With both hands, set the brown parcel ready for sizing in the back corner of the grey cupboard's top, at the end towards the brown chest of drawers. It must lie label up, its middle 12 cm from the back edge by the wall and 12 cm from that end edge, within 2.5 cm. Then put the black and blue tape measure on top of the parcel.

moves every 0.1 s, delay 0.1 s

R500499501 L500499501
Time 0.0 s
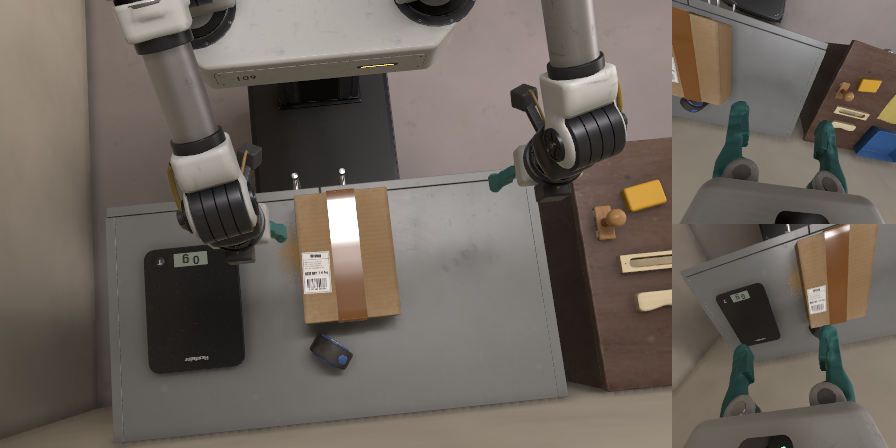C580 R469707281500600500599500511072e450617348 L563705301500600500599500511072e538616365

R500501501500502499500 L498502500499498501500
R501505501499505496500 L494505499499495503500
R501511501499510493500 L490511497498490506500
R502515500498514491500 L486515496496486509500
R503517500498516489500 L485518495495484511500
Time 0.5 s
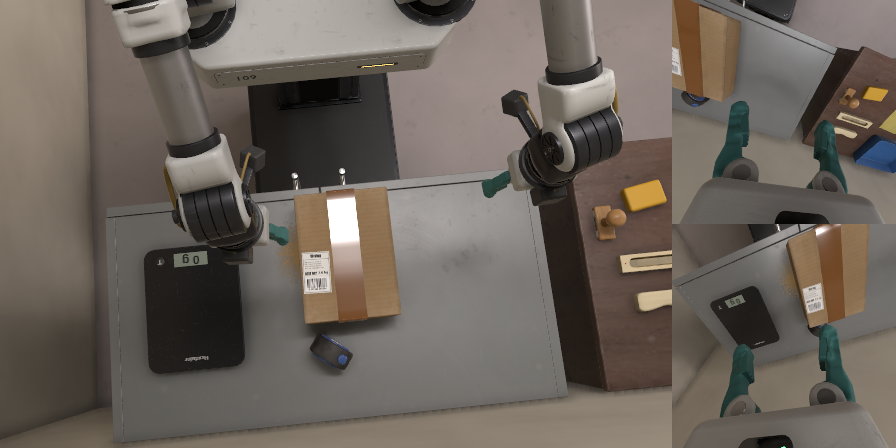C580 R470710281506600499600494501072e449618347 L560708300495600498598506520072e538616364

R503517501498517488496 L484518495495483511496
R503517501498517488500 L484518494496483511500
R503518501498517488497 L484518494496483511497
R503518500498517489500 L484518494495483511500
R503518500497517489497 L484518494495483511497
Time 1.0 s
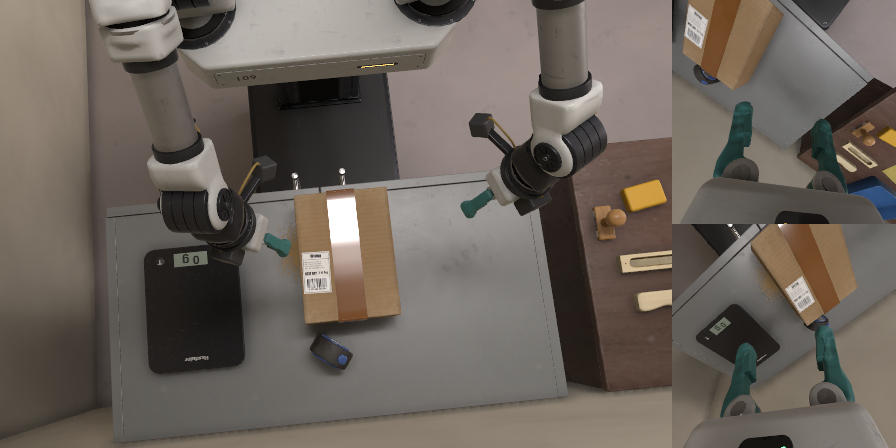C580 R471719280524597492593474473065e448618345 L552718296478597487585525546065e540617359

R503517500497517488500 L484518494495483511500
R503517501497517488497 L484519494495483511497
R504517500498516488500 L484518494495482511500
R504517500498516488496 L484518494495483511496
R503518500498517488500 L485518494495483511500
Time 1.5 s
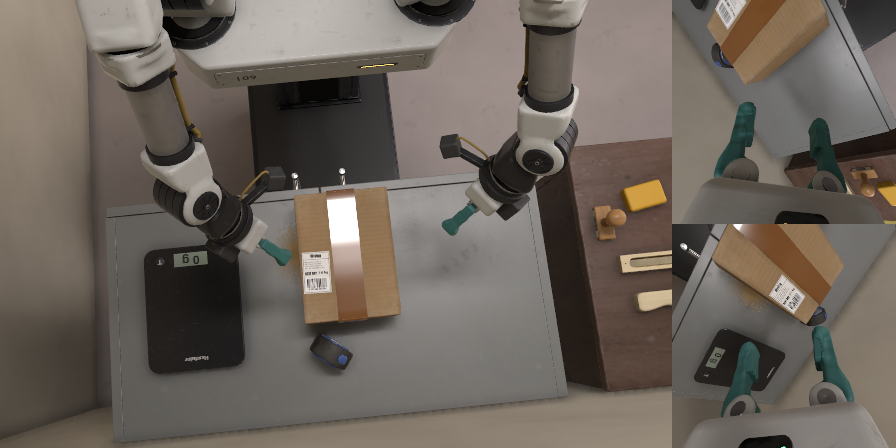C580 R473728280538590479575457450056e446620340 L544727292467590472562543565056e543619354

R502517500497517488497 L485518494495483511497
R502517500498517488500 L484518494495483512500
R502517500498517488500 L484518494495483511500
R503517500498517488500 L485518494495483511500
R503517500497517488500 L486517494495483511500
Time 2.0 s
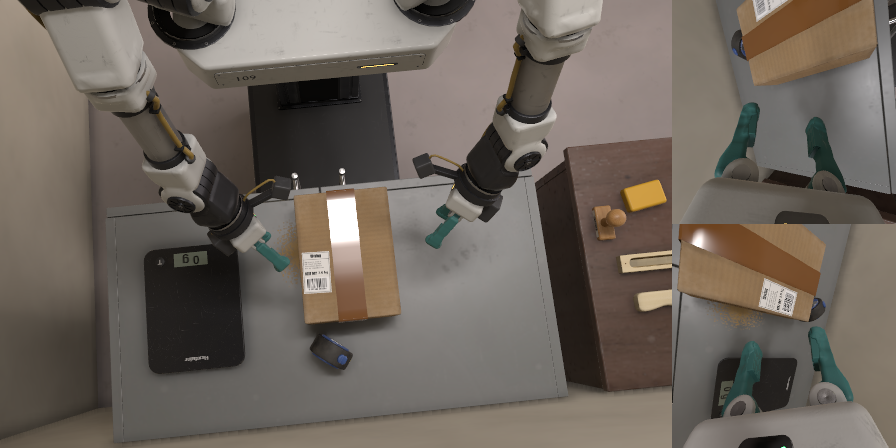C580 R475738280547581464547443433052e438625331 L537737289462580455532558575052e550624346

R502516499497517489500 L486517494495483511500
R502517499497517489500 L486518494495482511500
R501515499497515490500 L487516494496484510500
R500513500498513491500 L489514495496486508500
R500508500498509494500 L493508497497491505500
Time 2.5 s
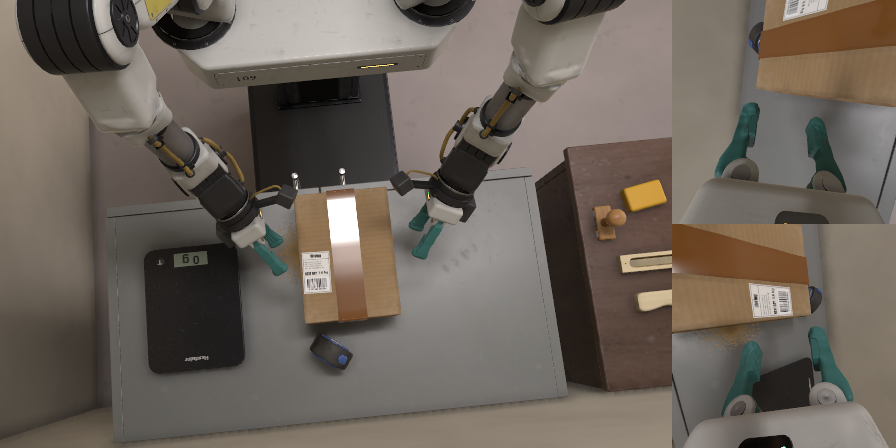C580 R476746279549570448515434426052e439633320 L530746285463570439498566576052e554632335

R500504501 L497503500
hold
R500499502500500500500
hold
hold
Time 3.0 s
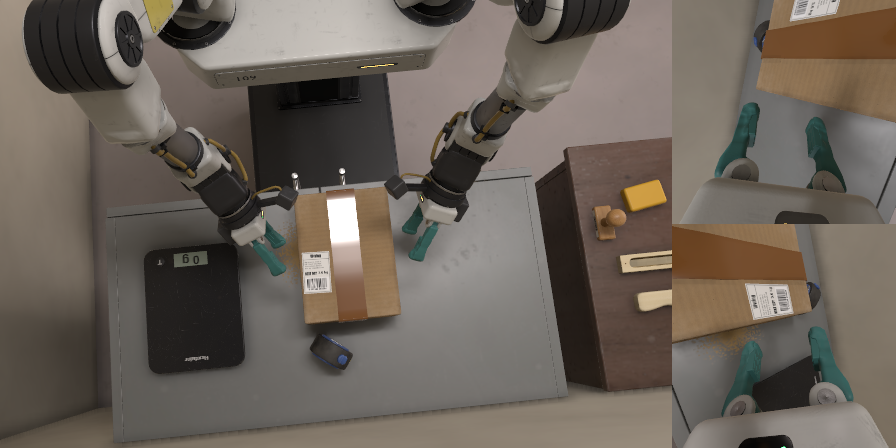C580 R476748279549567444508433426052e439636317 L529748285465568435492567574052e554636331

hold
R501498501
hold
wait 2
R501511501 L499510501
R502523502 L498523501
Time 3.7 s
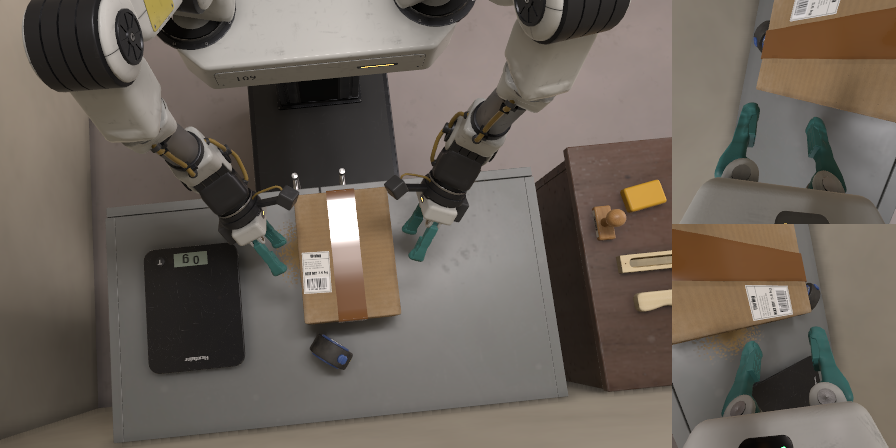C580 R476748279549567444508433426052e439636317 L529748284465567435492567574052e554636331

R504536502 L497536501
R505541501 L497541501
R504539502 L497539502e509540478
R503531503e498533483 L498530502e515534487
R502517503e495520491 L499517502e512520495
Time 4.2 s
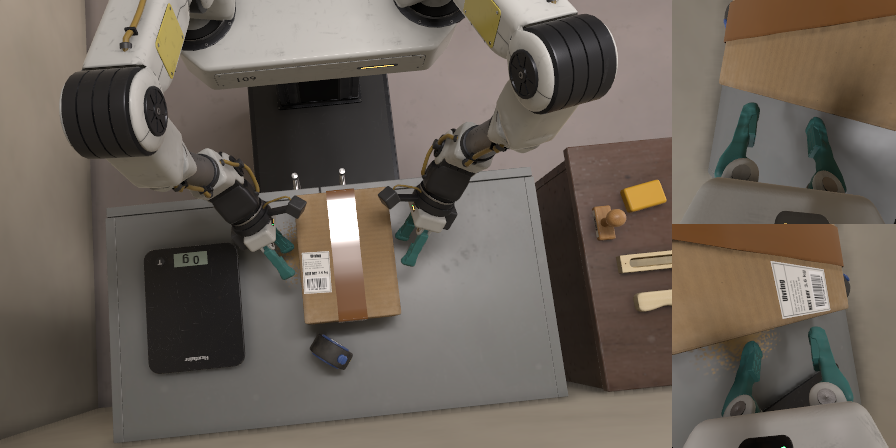C580 R478766279549567444508433426052e441652306 L527766284464567435492567574052e557652320

hold
R499499502
hold
hold
hold
R504499501 L495499500
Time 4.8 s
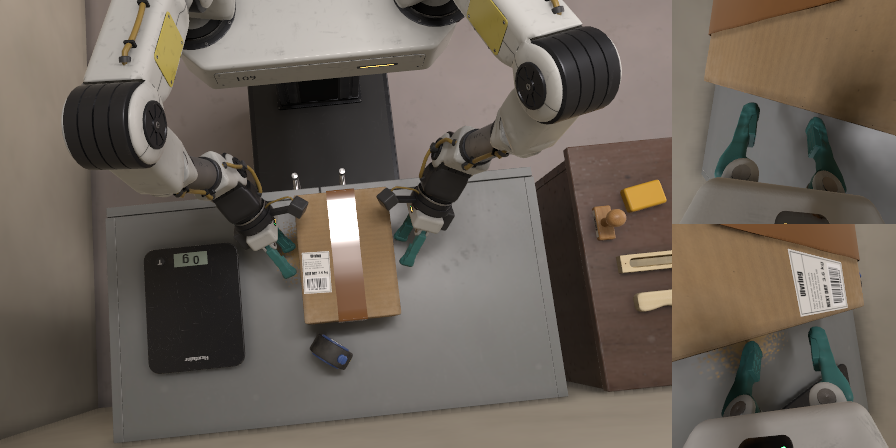C580 R478769279549567444508433426052e440657303 L527769285465567435492567574052e560657318

R509499501 L491499500
R513499502 L487499500
R514499502500500500503 L487499500500500500503
R512497503 L487496500
R512493502 L488493500
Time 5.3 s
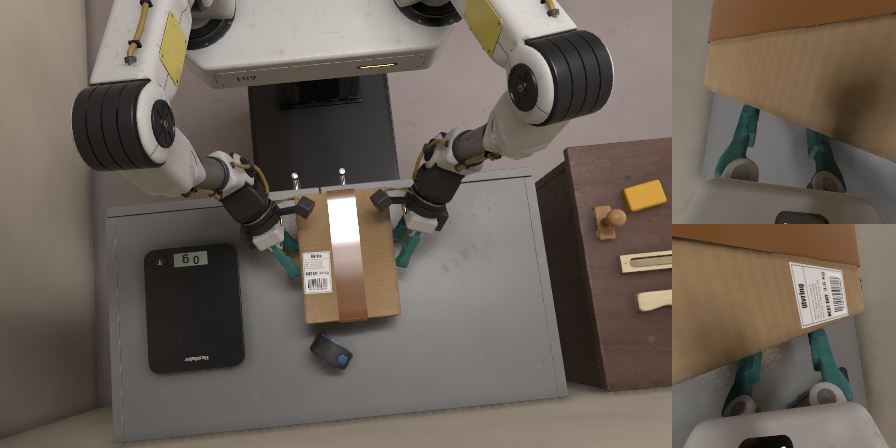C580 R481769279547568444508433426052e443657303 L525769284466568435492567574052e558657317

R511487502 L489487500
R511481502 L489481500
R511475503 L489475500
R511474502 L489474500
R511482502 L489482499
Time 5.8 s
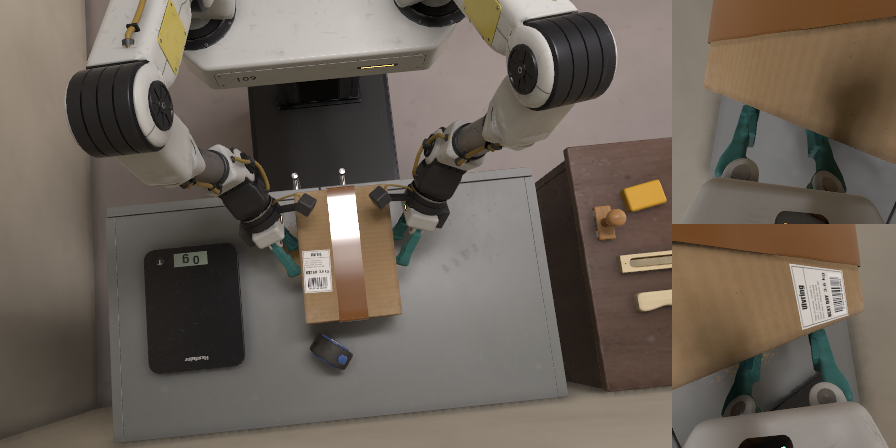C580 R481762280547568444508433426052e443650307 L525762284467568435492567574053e556649321

hold
L489498499
hold
hold
R510498503
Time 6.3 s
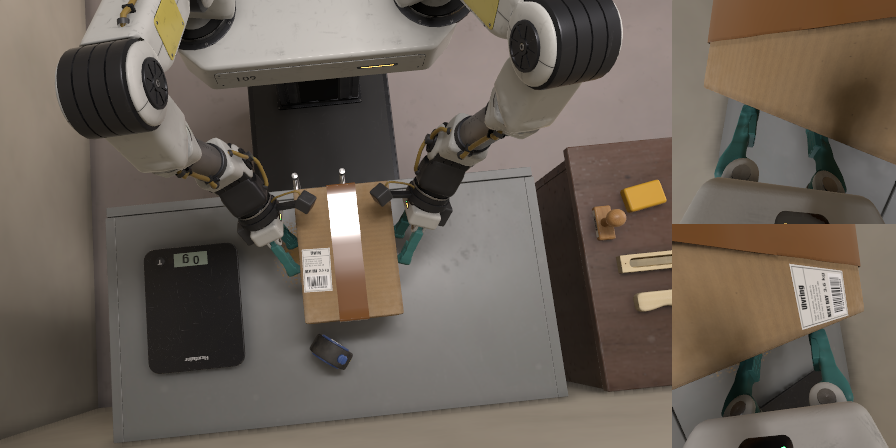C580 R481758279547568444508433426052e443645309 L525758284467568435492567574053e555645323

R510495502 L488495500
R511489502 L488490499
R512478501 L490478499e499484513
R515465501 L493465498
R523458496e504468529 L501457494
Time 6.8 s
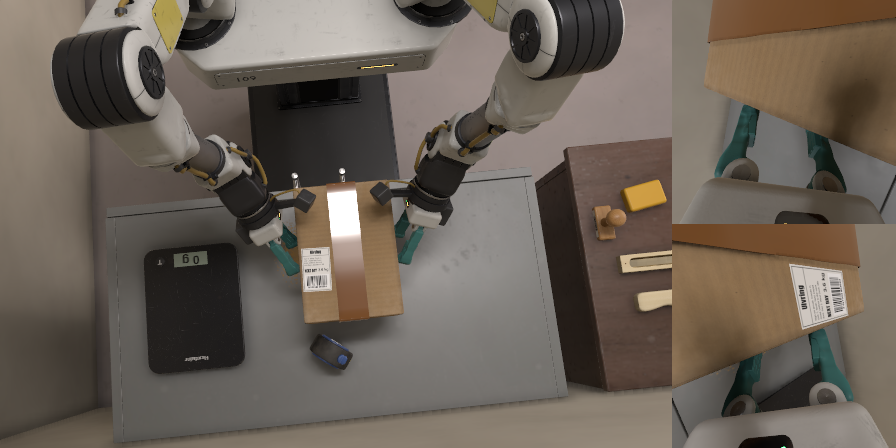C580 R481754279547568444508433426052e443641312 L525754284467568435492567574053e555641326

R534457490e509472528 L512457487499502502500
R546466484e521482520 L523467481
R555479479e539493511 L533480475
R560490476e552503506 L538491473
R562495476e557509505 L541496472
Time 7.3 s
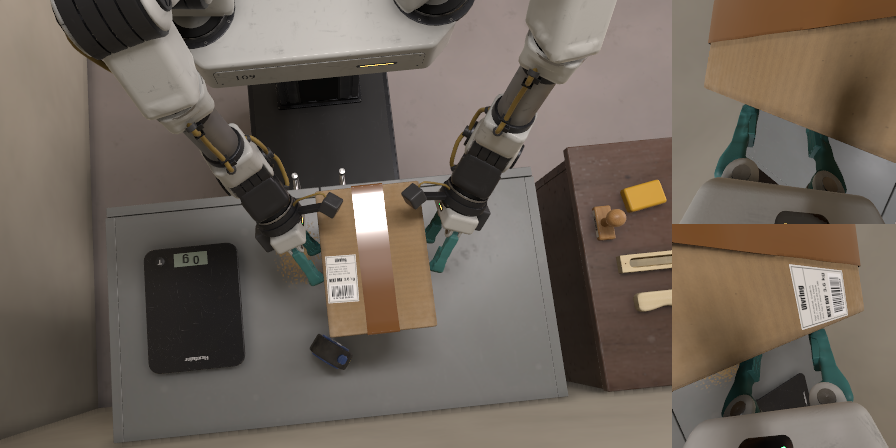C580 R494737273547568444508433426053e450629324 L537737278467568435492567574053e559629342

R562496477e553513505 L540498474
R561496478e546517503 L539498474
R561497477e541520502 L539499473
R561497477e539523501 L539499472
R559501478e537528500 L538503473
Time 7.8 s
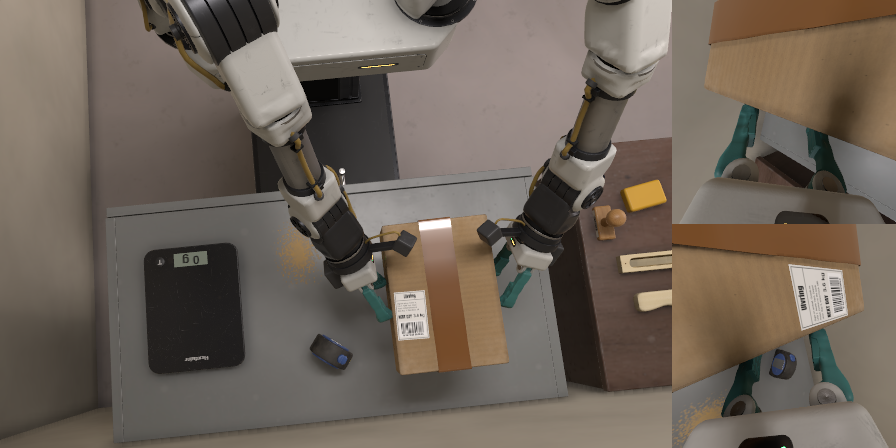C580 R519737260547568444508434425053e473636326 L562736265466568435492567574054e569636342

R558507478499499498500e536534498 L537510473
R554518481e535542495 L532521476
R547529485e533548494 L525532479
R537539490e531553497 L515542485
R526545496e528555501 L505549490
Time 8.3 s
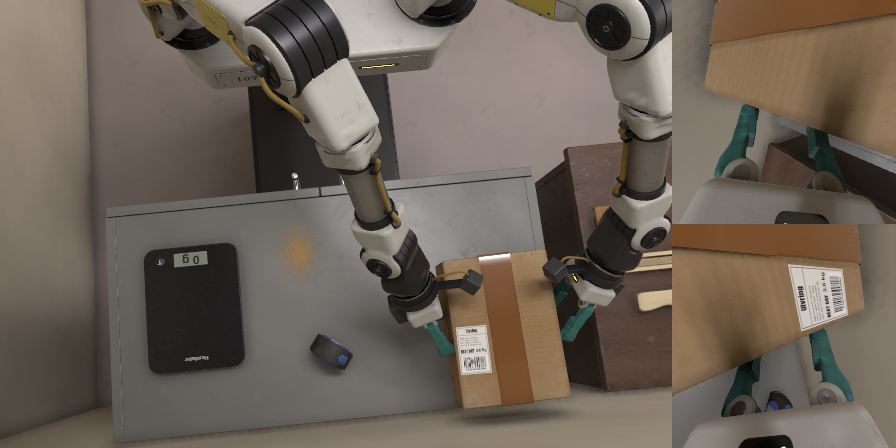C580 R542745248546569444508434425054e489653324 L585744253466568435492567574054e576650333

R518545500e523552505 L497548495
R513538503e516545503 L491542498
R511528504 L489531499
R510517504 L488520499
R510508504 L488511499
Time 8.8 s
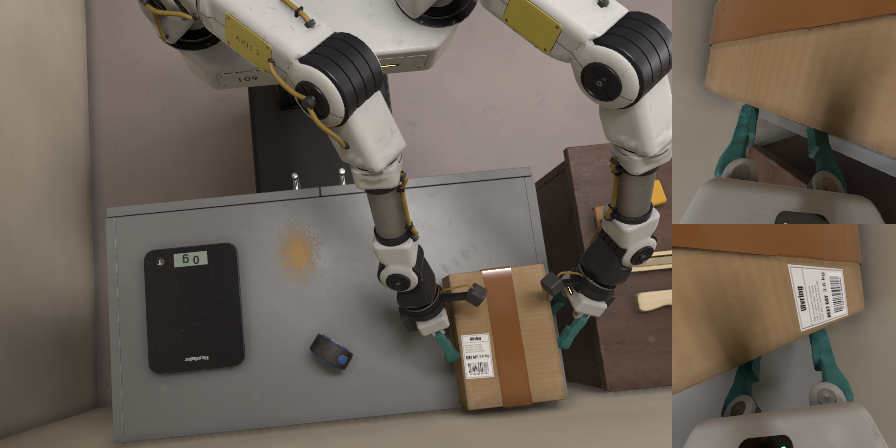C580 R546767246546569444507434425054e498674324 L590766251466568435493567574054e581670329

hold
L488502499
hold
hold
R504499502 L493499499
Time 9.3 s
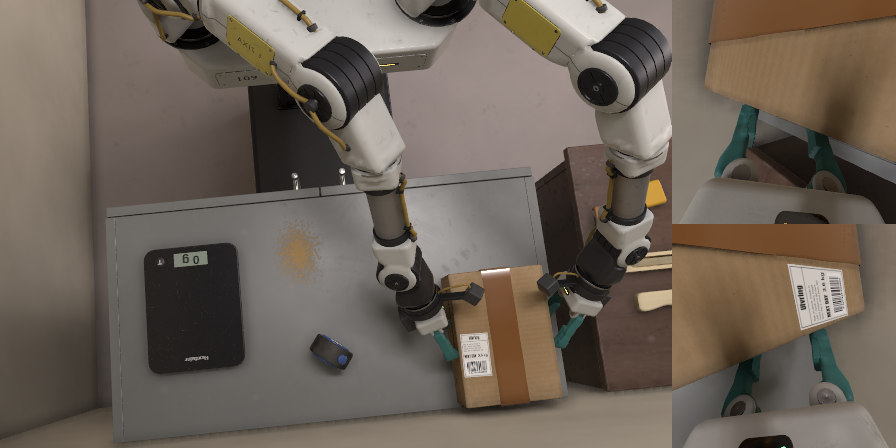C580 R546769246547568444508434426054e498676324 L590769251466568435492567574054e582672328

R498496502 L499497500
R492486503 L507489503
R487475504 L514478508
R486464507502501498500 L513463513
R489459509505504496500 L507454515
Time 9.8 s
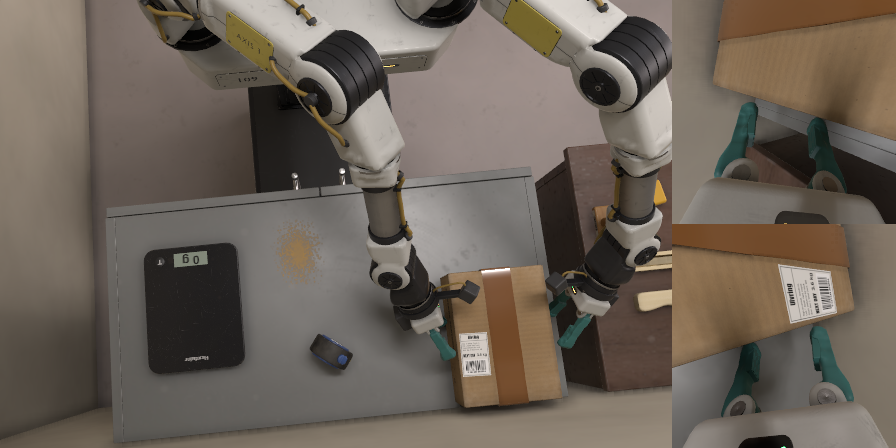C580 R544764247548567444507433426055e498671325 L593765252465567435492567574055e582670329

R484461508509507493500 L509450517
R477470505512508492500 L515453520
R468482500513509491500 L523457523e504474523
R464492498513509490503 L529462525e511482529
R462501497513509490500 L533468527e516490532
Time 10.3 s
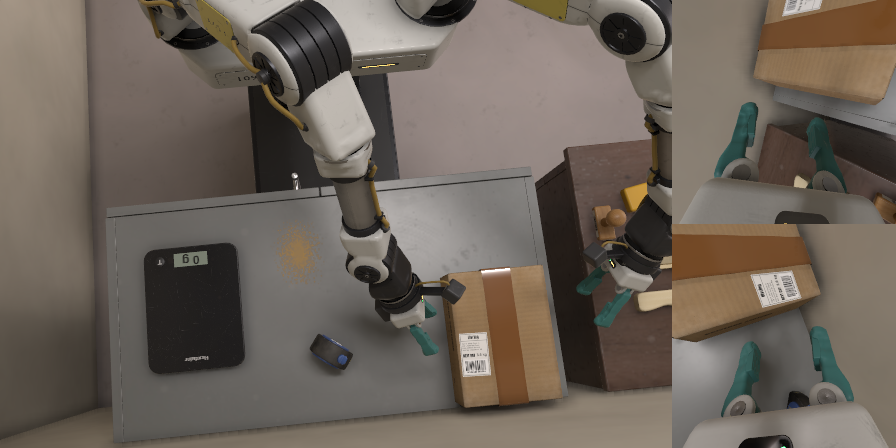C580 R534749249550570449492445417055e487652322 L600743261465567435492567574055e581652338

R461505495513509490504 L533472527e515495530
R461508494513509490500 L525480521e512500523
R461510494514510489505 L517487514e509502516
R461511494514510489500 L508493507e506503508
R461510494513509490500
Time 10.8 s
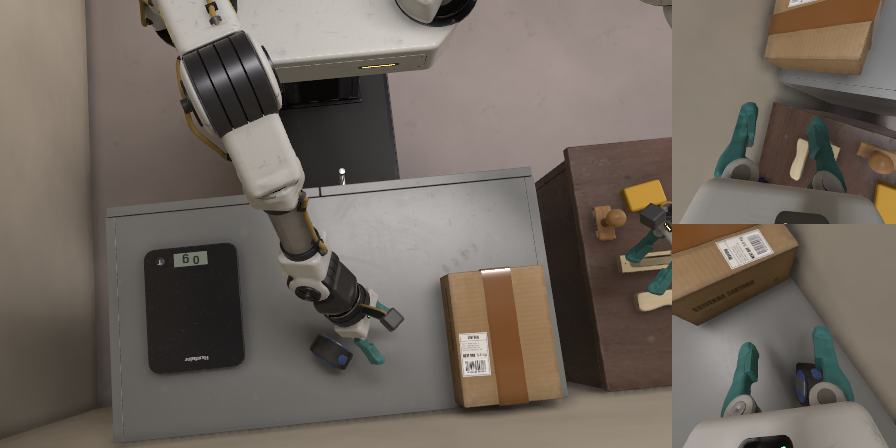C580 R516752247554572456470468410060e469651311 L613731272465567435492567574055e587649351

R461510494513509490500
R463509494513509490500
R468509496512508491500
R474507497509506493500
R484504499
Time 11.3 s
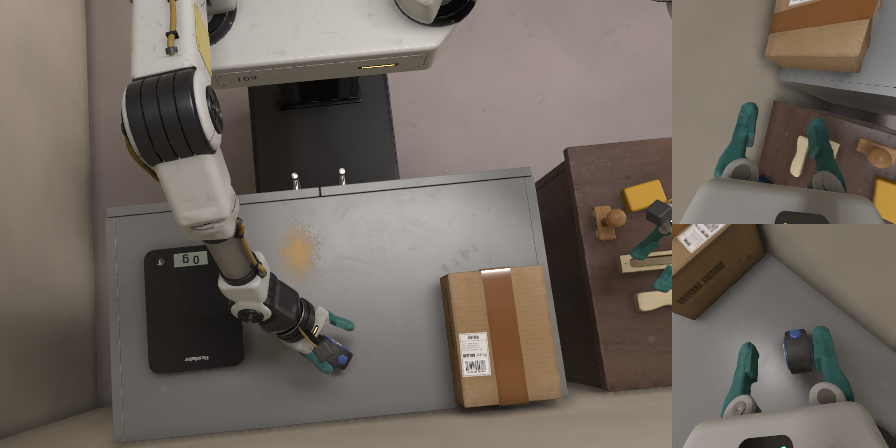C580 R499757243560571463452494412060e455655305 L614731272464567435492567574055e588649352

hold
R499499501500500500500
hold
hold
hold
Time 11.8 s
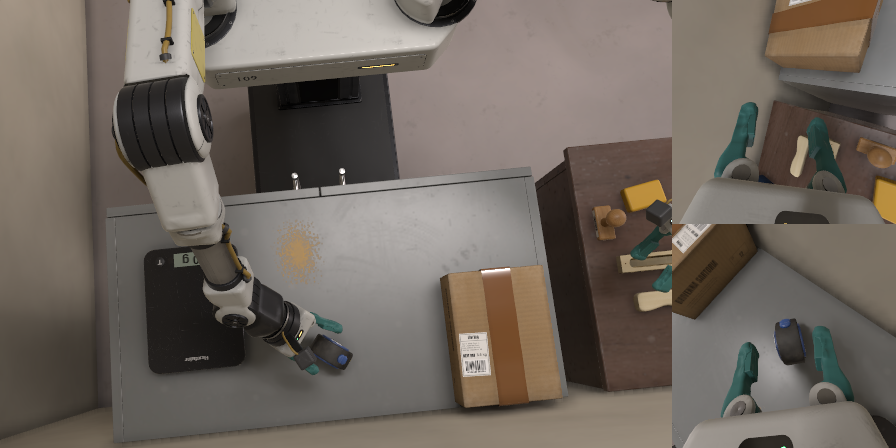C580 R495758242561571465450500414060e453656304 L614731272464567435492567574055e588649352

hold
R499498500 L498498501
hold
R498499501 L498498501
hold
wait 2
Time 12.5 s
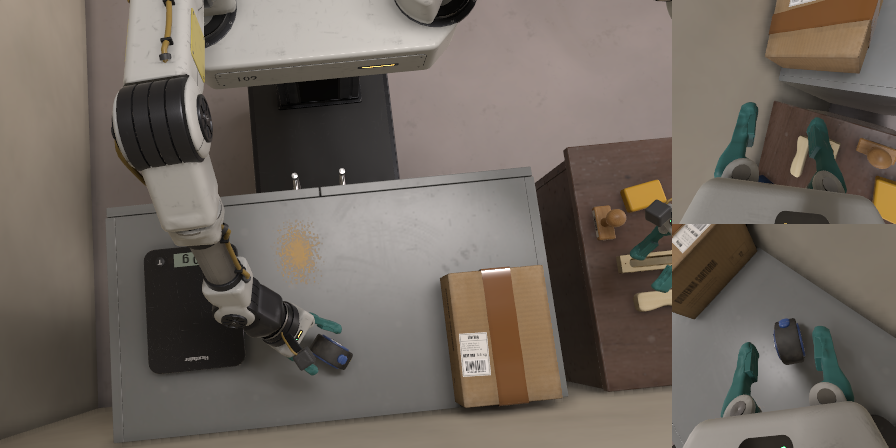C580 R494758242561571464450500414060e452656304 L614730272464567435492567574055e588649352

R503511499500501500500
R506524497500502500500
R508533496
R507533496500501500485
R506526498
R504517499
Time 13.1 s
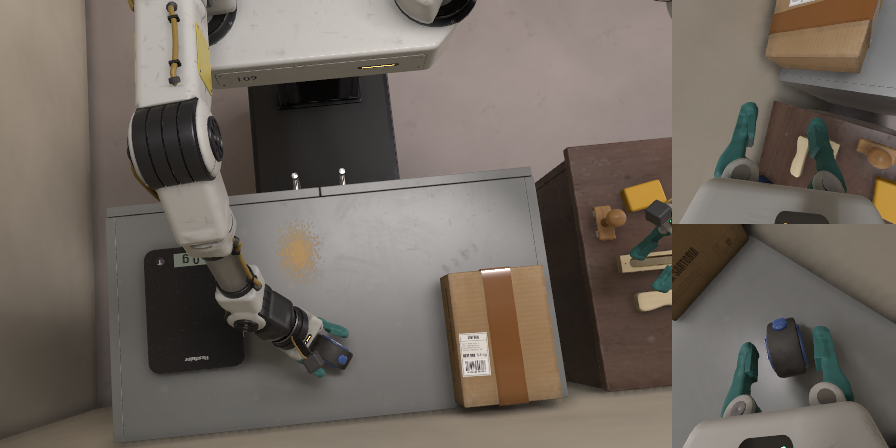C580 R498769240560571464448500414060e454667301 L614730272464567435492567574055e588649352

R501508500
hold
hold
R499499501500500500478
hold
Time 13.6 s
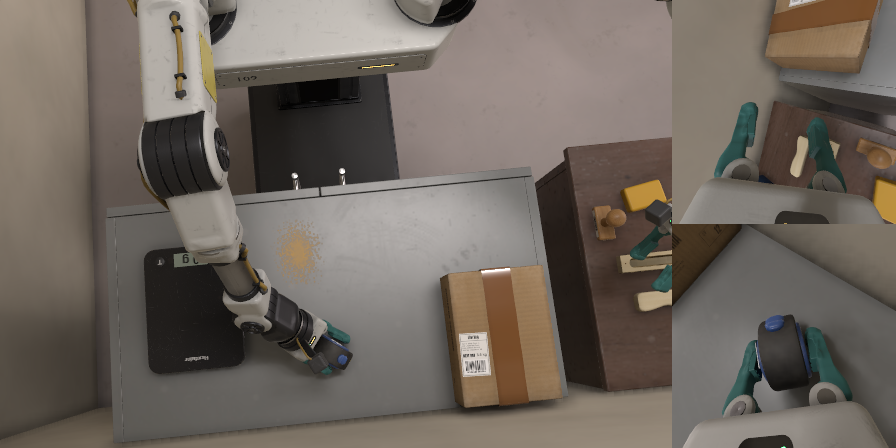C580 R499774240560571464448500414045e454671300 L614730272464567435492567574055e588649352

hold
hold
R499498501
R500489501
R501478501
R506465502
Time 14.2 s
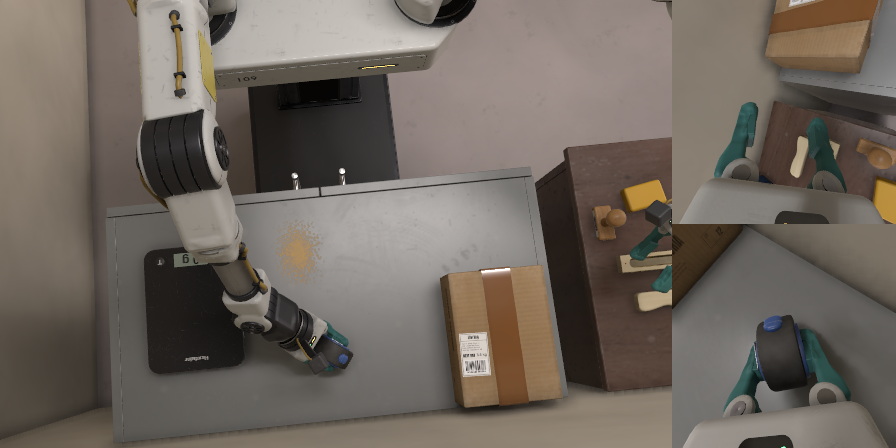C580 R499772240560571464448500415031e454670300 L614730272464567435492567574055e588649352

R511456503
R520454504
R526457505
R529464505
R526471504
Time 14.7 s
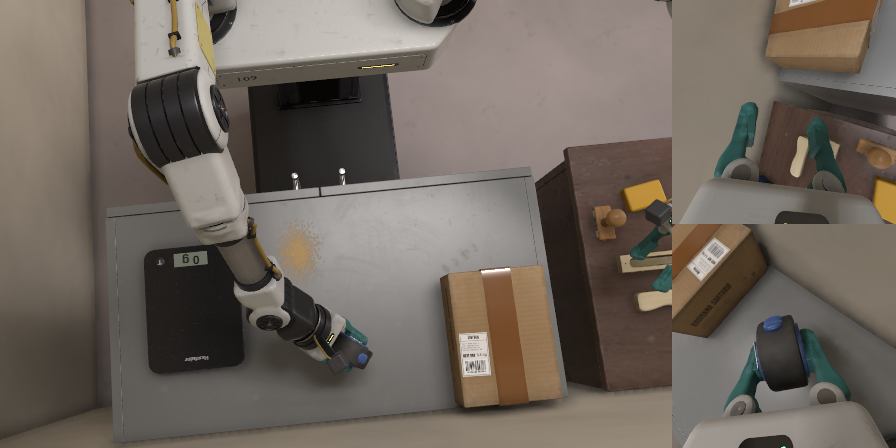C580 R508752241560571464448500415031e457655305 L614730272464567435492567574055e588649352

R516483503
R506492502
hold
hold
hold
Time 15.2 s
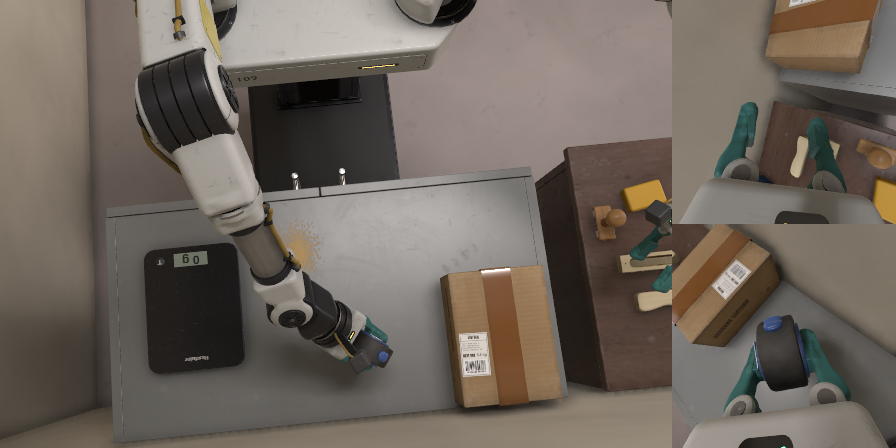C580 R514747242560571464448500414031e460651308 L614730272464567435492567574055e588649352

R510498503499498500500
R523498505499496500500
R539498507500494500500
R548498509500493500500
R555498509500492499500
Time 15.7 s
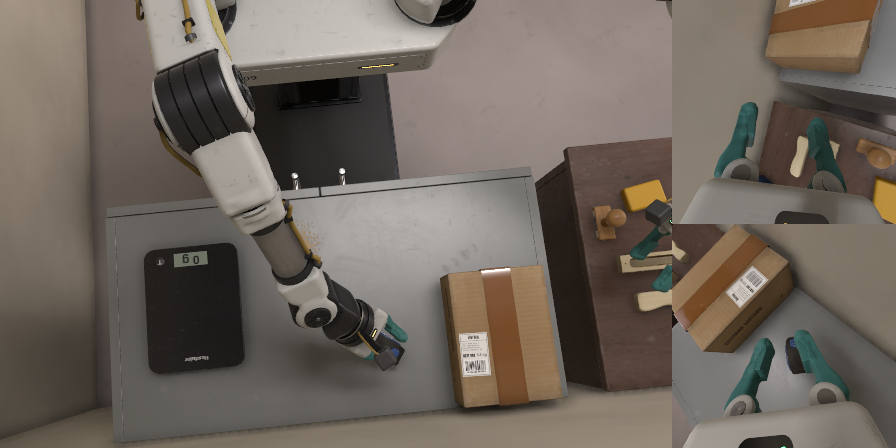C580 R525746244562571467454500411023e464652308 L614730272464567435492567574055e588649352

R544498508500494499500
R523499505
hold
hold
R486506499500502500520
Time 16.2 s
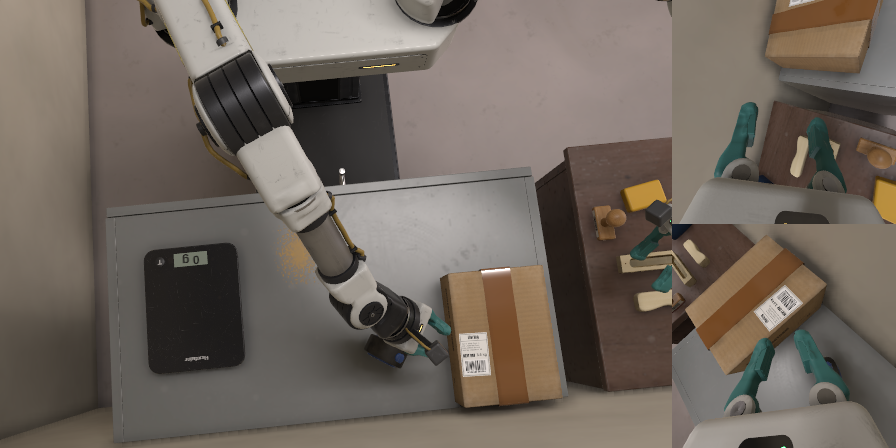C580 R539746246565571472460500409023e473657310 L614730272464567435492567574055e588649352

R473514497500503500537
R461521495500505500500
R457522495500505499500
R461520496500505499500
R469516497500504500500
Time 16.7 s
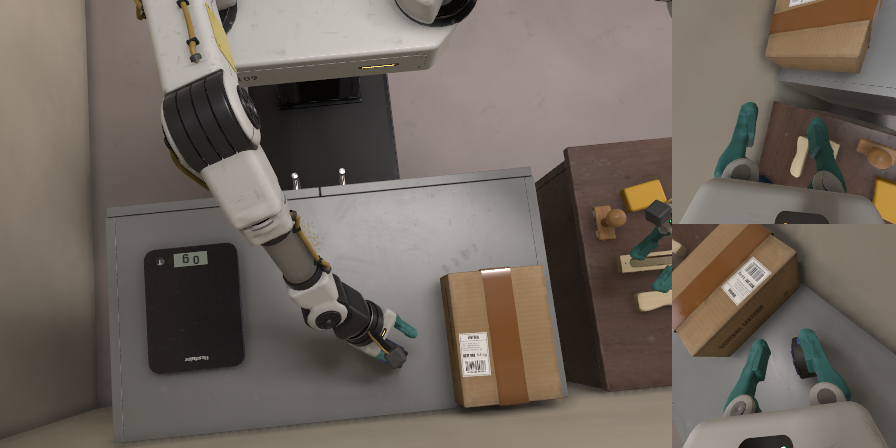C580 R524755243563571467454501411044e464659305 L614730272464567435492567574055e588649352

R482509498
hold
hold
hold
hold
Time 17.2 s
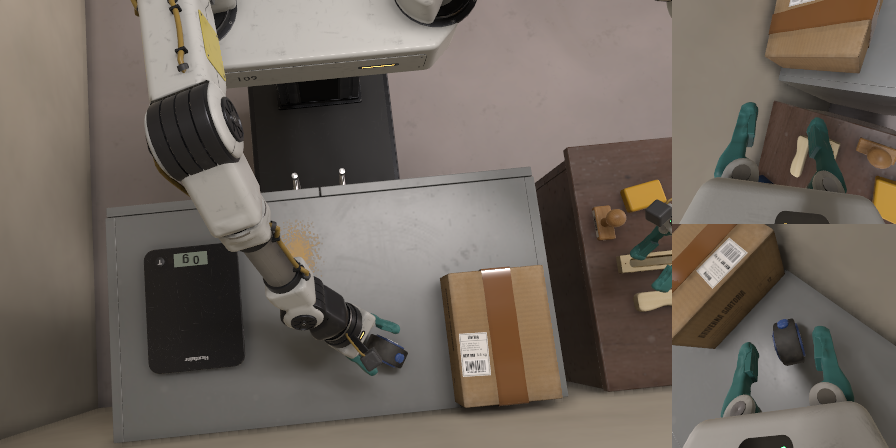C580 R518758242562571466451500413060e460661303 L614730272464567435492567574055e588649352

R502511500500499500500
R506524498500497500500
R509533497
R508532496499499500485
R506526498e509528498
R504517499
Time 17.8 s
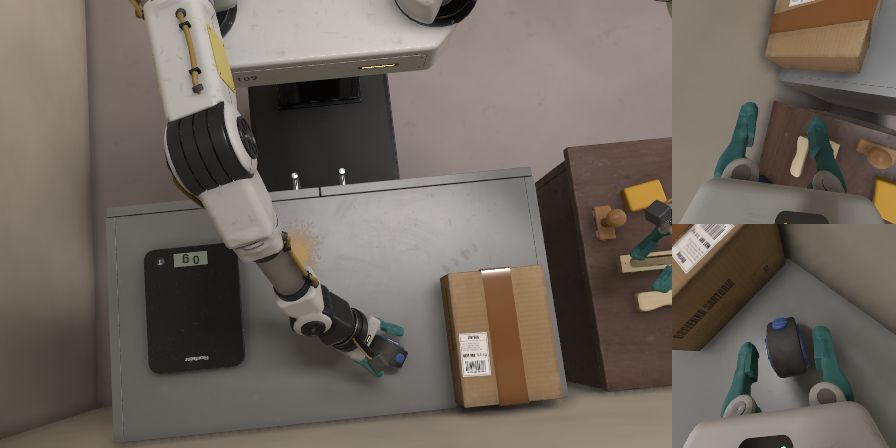C580 R522770241563571468454501411060e463672301 L614730272464567435492567574055e588649352

R501508500
R500502500
hold
R499499501500500500478
hold
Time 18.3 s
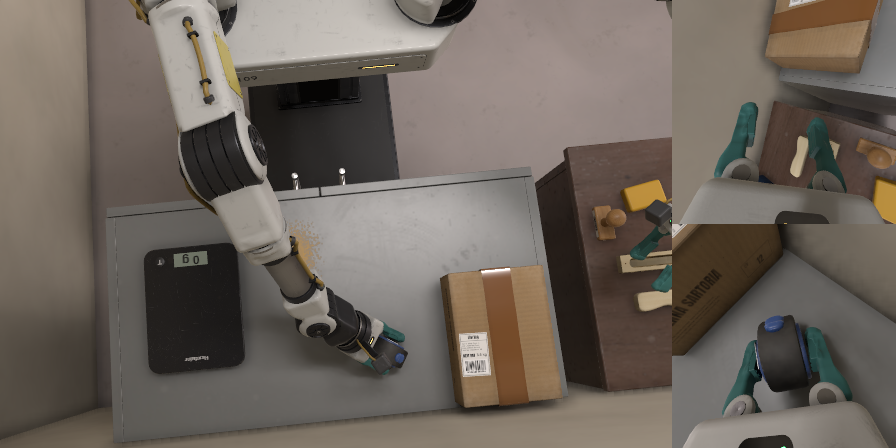C580 R523774240563571467454500411045e464677301 L614730272464567435492567574055e588649352

hold
hold
R499497501
R500490501
R501480501
R503467502
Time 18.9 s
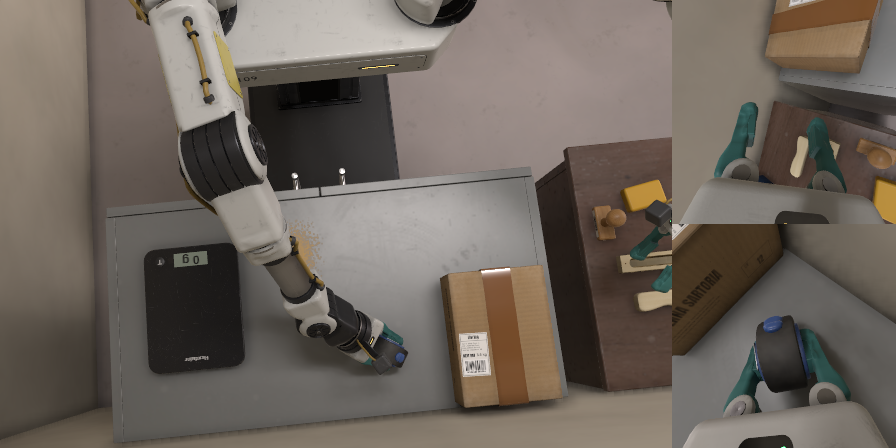C580 R523774240562571467454500411031e464677301 L614730272464567435492567574055e588649352

R507457503
R513453504
R518456505
R520463506
R519469505
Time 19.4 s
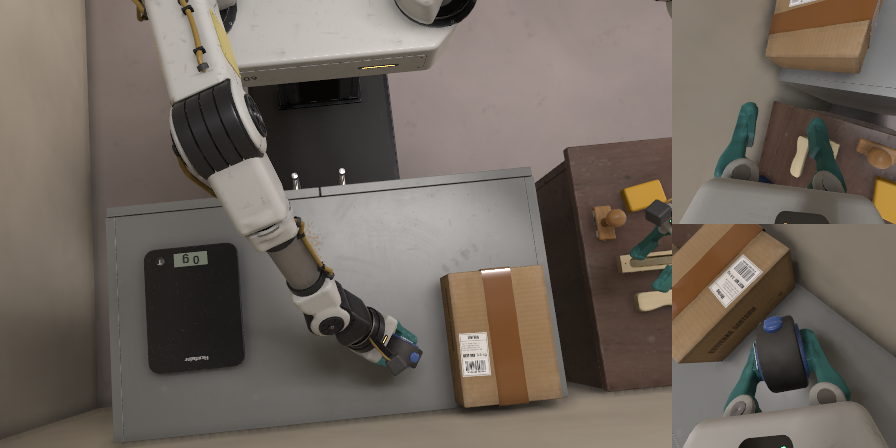C580 R528755241562571467453500412031e466662305 L614730272464567435492567574055e588649352

R512481504
R504491502
hold
hold
hold
